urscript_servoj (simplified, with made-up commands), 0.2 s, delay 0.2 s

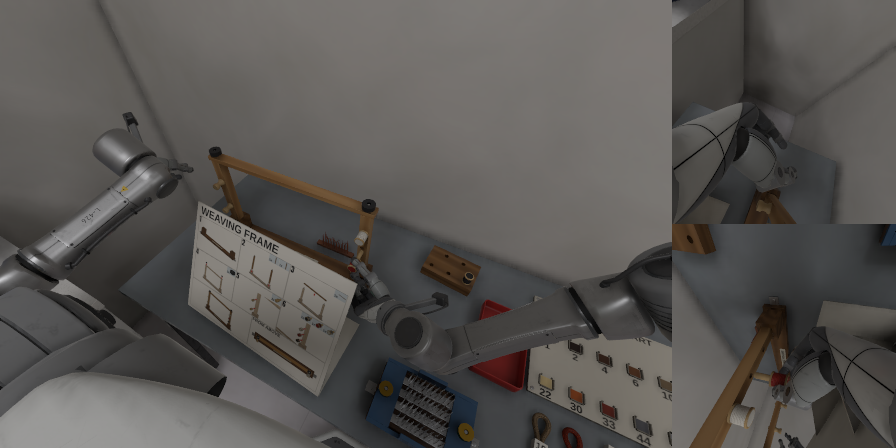R joints 76 19 -123 107 -30 -51 -51, 479 176 165, 58 81 14, -1 17 -98, 7, tips 16 35 134, 17 67 135, 7 49 67, -11 47 60. L joints -14 58 14 111 33 -76 152, 496 698 233, 82 -4 -57, 37 -73 57, 18, tips 15 -27 134, 16 -75 135, 6 -46 79, -11 -44 71. Torso joints 797. Base. Head 27 48. Camera 124 41 735, 59 31 -75, 46 -89 0
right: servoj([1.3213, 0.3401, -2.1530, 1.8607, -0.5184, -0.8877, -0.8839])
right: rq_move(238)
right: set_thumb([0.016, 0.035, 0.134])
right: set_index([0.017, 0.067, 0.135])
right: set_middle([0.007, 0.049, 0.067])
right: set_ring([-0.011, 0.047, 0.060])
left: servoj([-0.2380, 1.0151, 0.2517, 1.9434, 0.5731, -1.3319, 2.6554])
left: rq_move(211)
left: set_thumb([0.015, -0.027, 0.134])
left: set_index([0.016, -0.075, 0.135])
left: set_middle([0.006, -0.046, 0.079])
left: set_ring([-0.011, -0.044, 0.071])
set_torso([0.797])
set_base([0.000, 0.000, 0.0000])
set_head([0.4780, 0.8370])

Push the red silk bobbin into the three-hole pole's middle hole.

right: servoj([1.3253, 0.3354, -2.1507, 1.8591, -0.5094, -0.8863, -0.8861])
right: rq_move(255)
right: set_thumb([0.017, 0.047, 0.130])
right: set_index([0.019, 0.055, 0.131])
right: set_middle([0.006, 0.049, 0.067])
left: servoj([-0.2381, 1.0151, 0.2520, 1.9424, 0.5741, -1.3311, 2.6546])
left: rq_move(210)
left: set_index([0.016, -0.074, 0.135])
left: set_middle([0.006, -0.047, 0.079])
set_base([0.000, 0.000, 0.0005])
set_head([0.4763, 0.8371])
